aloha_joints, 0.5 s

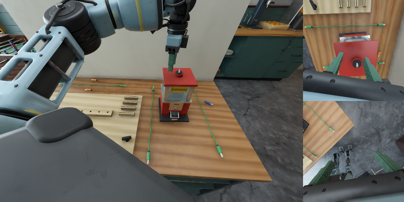R joints 148 54 -86 107 -57 114 -120, 378 -281 405, -1 1 -100, 0 -100 -1, 110. L joints 132 29 -97 72 -74 98 -34, 579 205 294, 1 0 -100, 97 24 1, 54. Torso joints 453. Base. Head 32 45. Camera 155 42 520, 60 37 -71, 53 -85 0
[2.303, 0.510, -1.695, 1.248, -1.291, 1.718, -0.585, 0.49, 2.576, 0.951, -1.509, 1.860, -0.996, 1.997, -2.094, 1.00, 0.453, 0.000, 0.000, 0.000, 0.560, 0.789]

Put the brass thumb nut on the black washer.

[2.315, 0.941, -1.768, 1.775, -1.336, 1.635, -0.346, 0.49, 2.577, 0.951, -1.508, 1.860, -0.996, 1.997, -2.093, 1.00, 0.453, 0.000, 0.000, 0.000, 0.560, 0.788]
